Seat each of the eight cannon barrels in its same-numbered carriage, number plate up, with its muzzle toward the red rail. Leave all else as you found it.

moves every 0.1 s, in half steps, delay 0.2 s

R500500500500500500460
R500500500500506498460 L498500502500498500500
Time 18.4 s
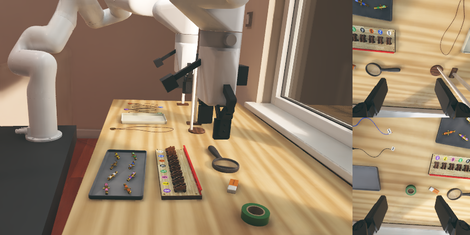C516 R521548390500600500478500598089e445478315 L509550507500600500478500598089e413480553

R498500500502516496460 L494500505500494500500
R494500503501524492460 L481500512500492500500
R489502507501532488460 L466500520500490500500
R479504512500536486476 L450500534500488500500
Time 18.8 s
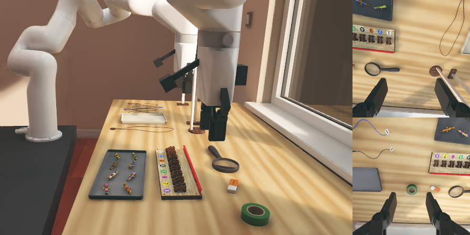C516 R520548390503600500488500599039e443477315 L507550508500600500475500597089e411479553

R472510515500538486500 L435500544500486500500
R464516520499538488500 L427500549500486500500
R453526526499538488500 L425500549500488502500
R445536528496538486500 L436500542498488502500
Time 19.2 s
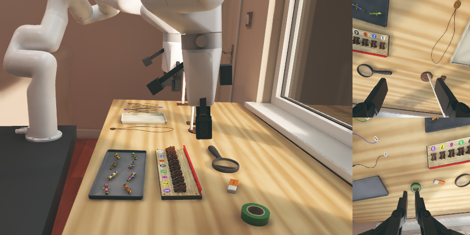C516 R515549394512599498515500599015e436473317 L494550516501600500466500594089e396477558

R439548531496538486500e480484522 L453500530498490502500
R436556538495538489500e488480534 L476500517500492502500
R433566532495538489500e491476547 L489500507
R432570536495536489500e493474563
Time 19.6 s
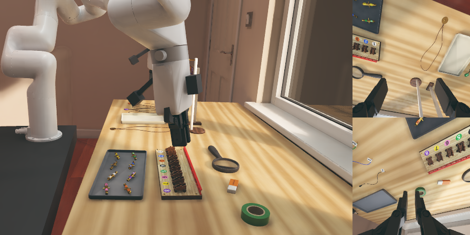C516 R504557399519598492539500592015e432470320 L485550522500600500459501591089e386478561

R433574534493538489500e495472579 L498500502
R437574533493538489500 L500500500500500500500
R441570529493538491500
R450564524493540491500
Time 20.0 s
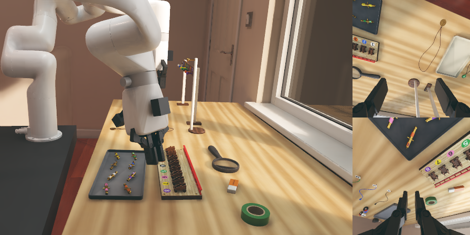C516 R490572406523595480562501578015e430465334 L484550523500600500458500591089e385478561

R458554521491538491500
R470542518491534493500
R477532511491532495500
R485520508494524497500
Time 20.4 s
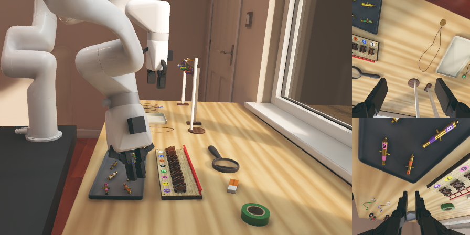C516 R480585411523592468581500558015e427462356 L484550523500600500458500591089e385478561

R491510505498514498500
R498502502500508498500
R500500500
hold
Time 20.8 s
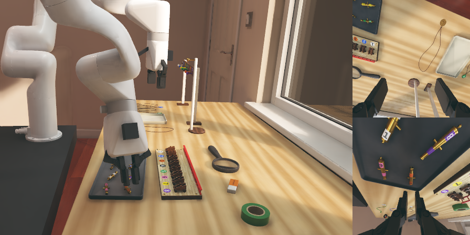C516 R477589413520590461590500544015e423463369 L484550523500600500458500591089e385478561

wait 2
R500510498502502502500
R500520498504502504500
R500526498504502504500
R500522500504502502500
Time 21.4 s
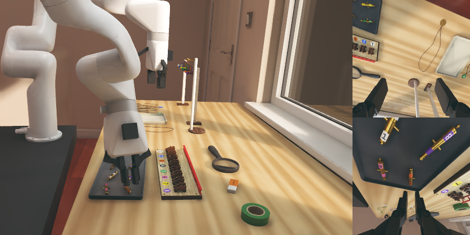C516 R477589413519590461590500544015e423463369 L484550523500600500458500591089e385478561

R498514500
R500508500
R500504500
hold
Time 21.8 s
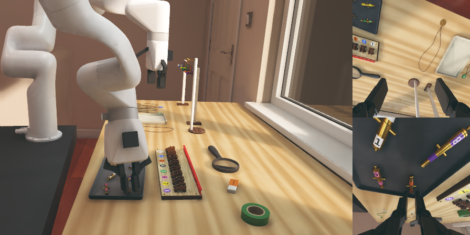C516 R477594412517591463591500542015e423464373 L484550523500600500458500591089e385478561

hold
R500500502500500500485
hold
R500500500
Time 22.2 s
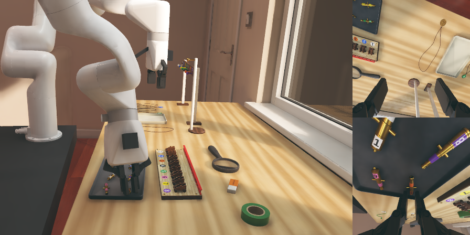C516 R477594412517591463591500542015e423464373 L484550523500600500458500591089e385478561

hold
hold
hold
R500490500500506500500
R500476500500512500500
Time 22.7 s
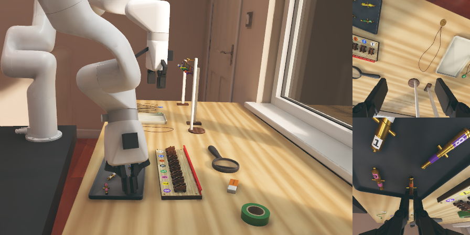C516 R477594412517591463591500542008e423464374 L484550523500600500458500591089e385478561

R500462502500522500500
R500458502500532500500
R501464506500538500500
R503476508500540502500
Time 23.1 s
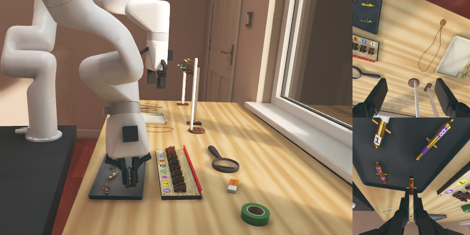C516 R477589413513591462595500532008e424463370 L484550523500600500458500591089e385478561

R504488514498540502500
R508494521500540500500
R511496529500540500500e490516553
R514498533500540500500
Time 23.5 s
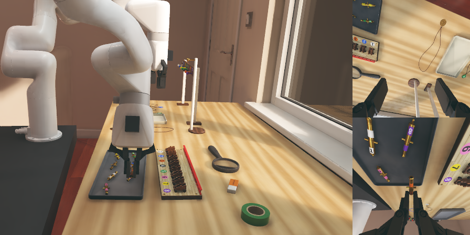C516 R478584415500592460600500500008e424464374 L484550523500600500458500591089e385478561

R516500538500538500500
R519502544500538500500
R522500550502538500500
R524500554502540500500
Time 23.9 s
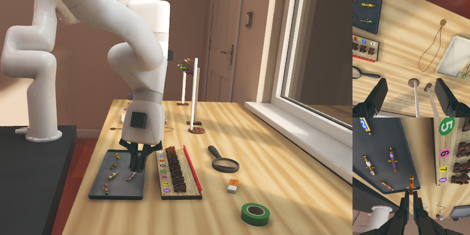C516 R481584423489591461596499472008e423469386 L484550523500600500458500591089e385478561

R525500558502540500500
R527502559502540502500
R527500561502538500500
R527500559500538500500
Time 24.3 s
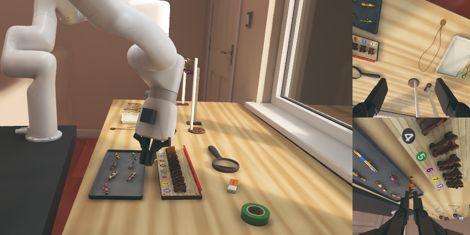C516 R486584435479592467584500446008e426476397 L484550523500600500458500591089e385478561

R525500558502538500500
R526500555502540500500e526538533
R524500552502540500500e524536530
R522500548500538500500
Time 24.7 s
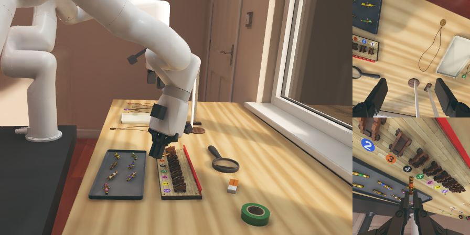C516 R492584447471592474566500425008e432484405 L484550523500600500458500591089e385478561

R519502540500538500500
R516506538502540500500
R514508531502540500500
R513510525502538500500
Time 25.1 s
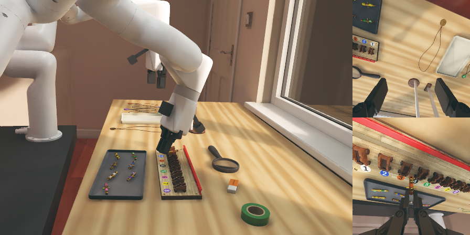C516 R496584457465592483542500409008e436490409 L484550523500600500458500591089e385478561

R508508517502534500500
R506508513500530500500
R503506508500522500500
R502504502500512500500
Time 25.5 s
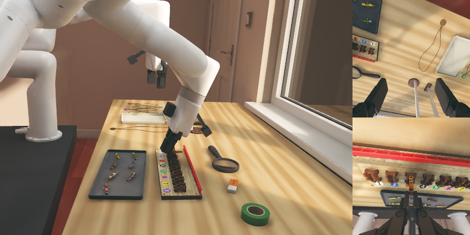C516 R497586461462592493518500402008e439491409 L484550523500600500458500591089e385478561

R500502500
R500500500500502498500
hold
hold
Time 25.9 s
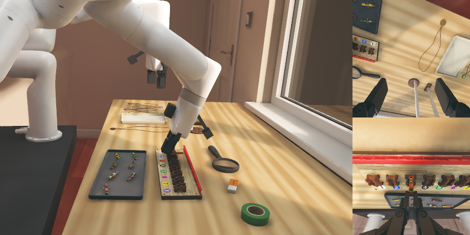C516 R498587461462592495513500401008e439491409 L484550523500600500458500591089e385478561

hold
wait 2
R500504502
R500510502
R500512500
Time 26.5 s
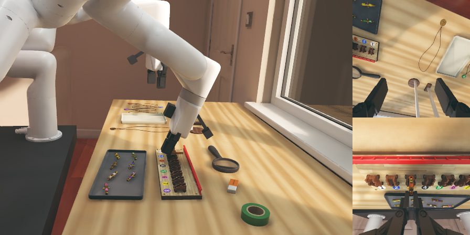C516 R498587461462592495512500401008e438491409 L484550523500600500458500591089e385478561

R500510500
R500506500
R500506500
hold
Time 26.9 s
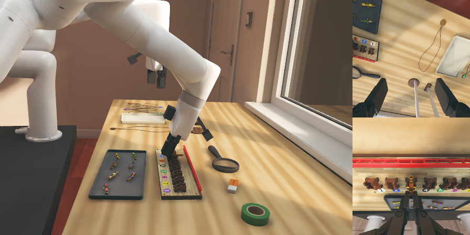C516 R498589462462592495512500401008e439492410 L484550523500600500458500591089e385478561

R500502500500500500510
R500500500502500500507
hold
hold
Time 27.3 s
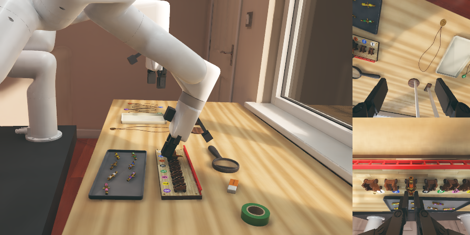C516 R498589462462592495512500401017e439492410 L484550523500600500458500591089e385478561

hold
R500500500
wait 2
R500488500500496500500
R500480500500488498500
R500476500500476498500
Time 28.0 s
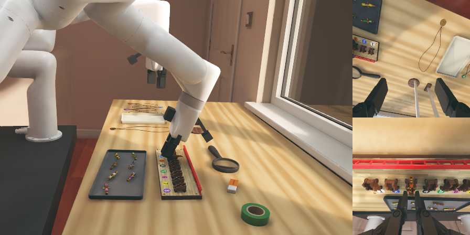C516 R498589461462592495513500401015e439492410 L484550523500600500458500591089e385478561

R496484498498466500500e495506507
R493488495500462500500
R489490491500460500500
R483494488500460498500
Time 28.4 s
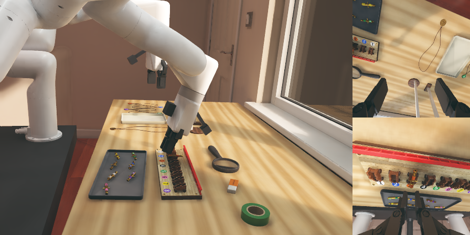C516 R497585461465593487534500406015e438492410 L484550523500600500458500591089e385478561

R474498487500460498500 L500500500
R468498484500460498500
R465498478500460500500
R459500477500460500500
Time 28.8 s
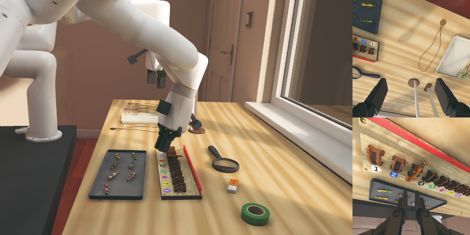C516 R493584459470593479557500418015e435489409 L484550523500600500458500591089e385478561

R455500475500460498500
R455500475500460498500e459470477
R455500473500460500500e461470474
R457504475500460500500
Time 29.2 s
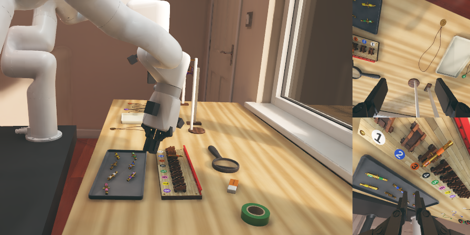C516 R484584453479593472580500440015e426482404 L484550523500600500458500591089e385478561

R461508478500460498500
R468514482500460498500
R472516483502460500500
R481514488502464500500
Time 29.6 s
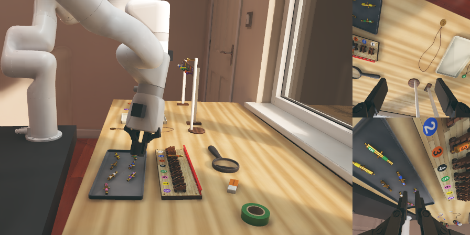C516 R476585449487594467593500463015e422477400 L484550523500600500458500591089e385478561

R485514492500470500500
R490510497500478500500
R496506496500488500500
hold
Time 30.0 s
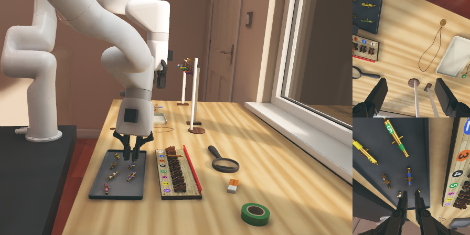C516 R472588446495594466599500486015e419475396 L484550523500600500458500591089e385478561

hold
hold
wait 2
R500512500508502499500
R498522498514504498500
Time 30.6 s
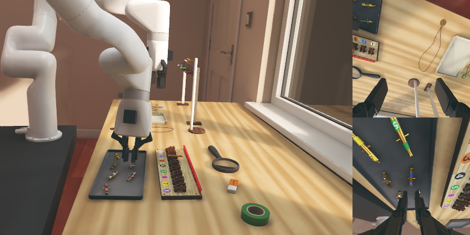C516 R472589446496594466599500489015e419474395 L484550523500600500458500591089e385478561

R498524496512504499500
R498520500510502497500
R500516498
R500510498502500500500
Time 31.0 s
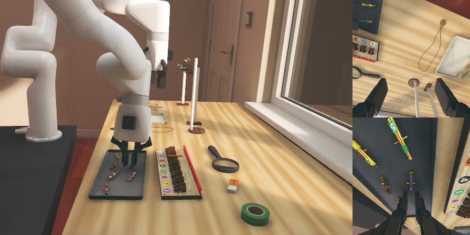C516 R472593446497596473599500487015e419473394 L484550523500600500458500591089e385478561

R500504502
hold
hold
R500500500500500500485
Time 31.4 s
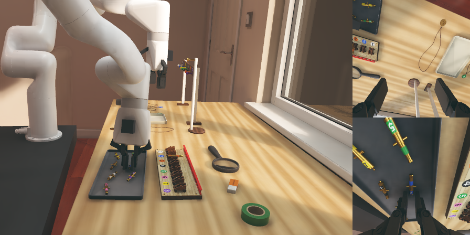C516 R472594446497597474599500487015e419473394 L484550523500600500458500591089e385478561

R500500500
hold
hold
hold
hold
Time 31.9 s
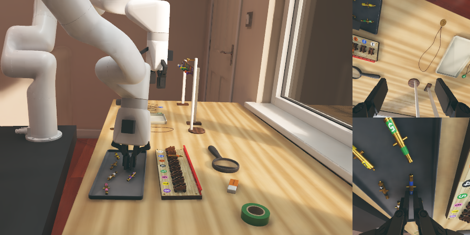C516 R471595446497597474599500487008e419473394 L484550523500600500458500591089e385478561

R500490500500506500500
R500478500500512500500
R502462502502524500500e496490484
R502456502500532500500
R505462507500538500500
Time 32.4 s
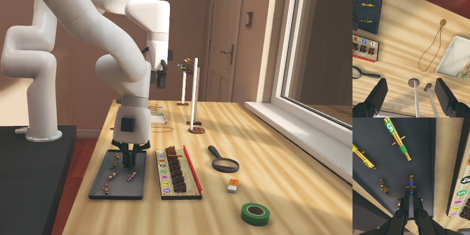C516 R472592446496597475599500483008e419473393 L484550523500600500458500591089e385478561

R509476511498540500500
R516490516500540500500
R525494523502538500500
R531498527500540502500
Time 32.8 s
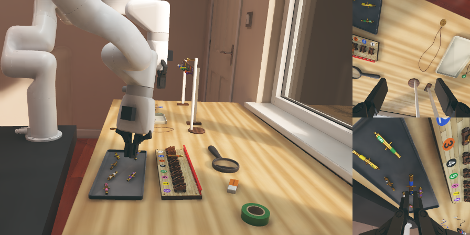C516 R472585447490597477591500458008e419472391 L484550523500600500458500591089e385478561

R534500534500538500500
R537500538500538500500
R539500542502540500500
R545500541502540500500
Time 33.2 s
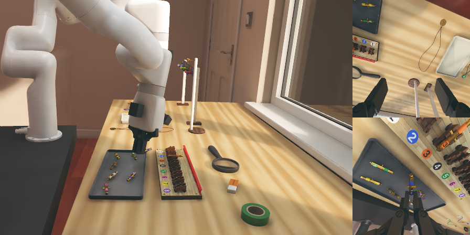C516 R479584454483597481573499432008e423477399 L484550523500600500458500591089e385478561

R543502541502538500500e520536536
R541502540502538500500
R536504536502540500500
R534508530500540498500
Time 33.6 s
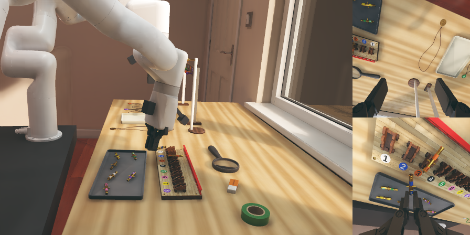C516 R487584461479597486554500416008e426482405 L484550523500600500458500591089e385478561

R527510527500538500500
R518510520502534500500
R517508512502530498500
R509506509502522498500
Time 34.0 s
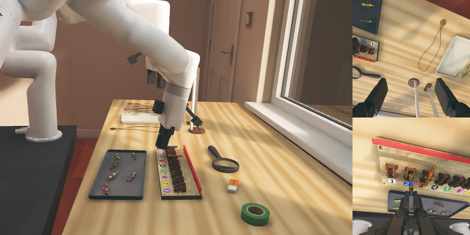C516 R494586469476597493525499403008e432489410 L484550523500600500458500591089e385478561

R504504504500512500500
hold
R500500500
hold
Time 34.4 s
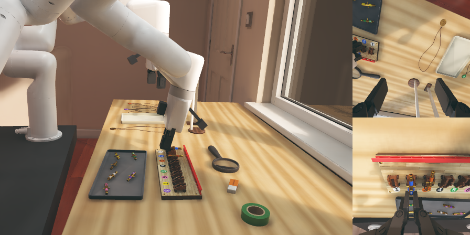C516 R496587470476597497512500401008e432490410 L484550523500600500458500591089e385478561

hold
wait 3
R500504500
R500510502
R498512502500502500500
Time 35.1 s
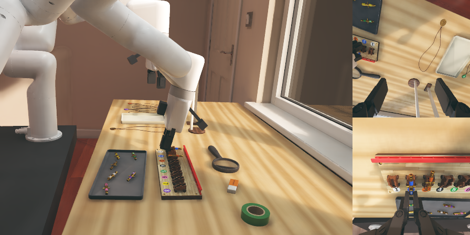C516 R496587470476597497512500401008e432490410 L484550523500600500458500591089e385478561

R498510502
R500506500
hold
R500502500
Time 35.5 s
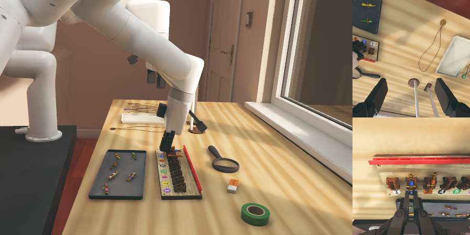C516 R496589471476597498511500401008e432491411 L484550523500600500458500591089e385478561

R500500500500500500510
R500500500500500500507
hold
hold
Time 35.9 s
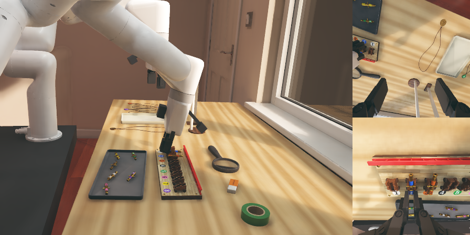C516 R496590471476597497511500401018e432491411 L484550523500600500458500591089e385478561

hold
hold
R500490500500494500500
R500480500500488500500
R500478500500478500500
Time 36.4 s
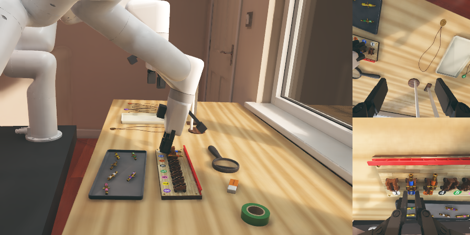C516 R496590471476597497511500401015e432491411 L484550523500600500458500591089e385478561

R498484496500468500500
R489490493500460500500e494498501
R485488490500460500500e488492497
R472494483498460502500e481486492
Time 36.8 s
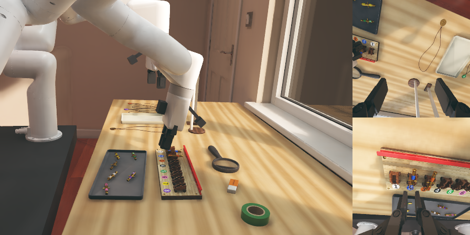C516 R495585470478597493533500406015e432489410 L484550523500600500458500591089e385478561

R467496474498460500500
R454498469498460500500
R446500466500462500500
R441500460500462500500
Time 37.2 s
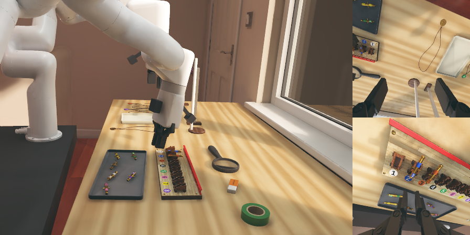C516 R488584465480597486559500419015e427485407 L484550523500600500458500591089e385478561

R437500459498460500500
R435500457498460500500
R435500457498460500500
R439502461498460500500
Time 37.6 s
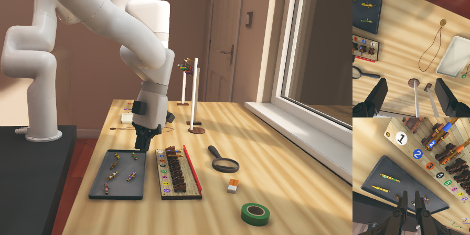C516 R477585458484597481577500436015e422478401 L484550523500600500458500591089e385478561

R444508464498460500500e479476460
R450514467498462500500
R461516474500462500500
R471516479500464500500
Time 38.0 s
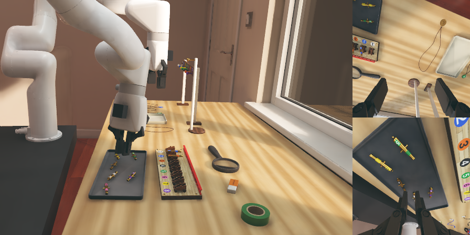C516 R465586450490597477592500461015e418471391 L484550523500600500458500591089e385478561

R476514487498470500500
R487510491498480500500
R494506497500488500500
hold
